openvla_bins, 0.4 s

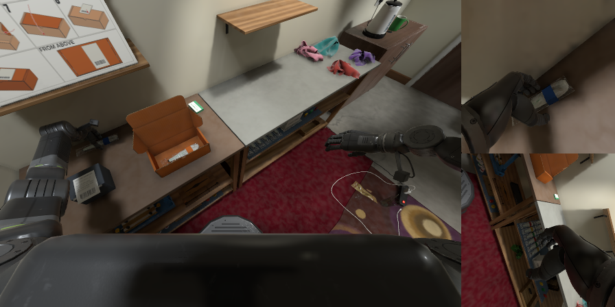R 431 -8 608, 12 21 97, -93 -31 18, 69, tips 15 5 125, 21 89 126, 4 89 125, -13 90 122, -27 89 109. L -655 -56 767, 1 52 85, 53 72 -44, 61, tips 15 -9 124, 21 -85 126, 4 -85 125, -13 -86 122, -28 -88 109. Base. Head 0 58. Camera 1410, 0 -52 -86

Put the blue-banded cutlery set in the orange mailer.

128 128 128 128 128 128 184 128 128 128 128 128 128 128 128 128 128 128 128 128 128 128 128 131 132 128 128 128 163 128 128 128 128 128 128 128 128 128 128 128 128 128 128 128 128 128 128 128 128
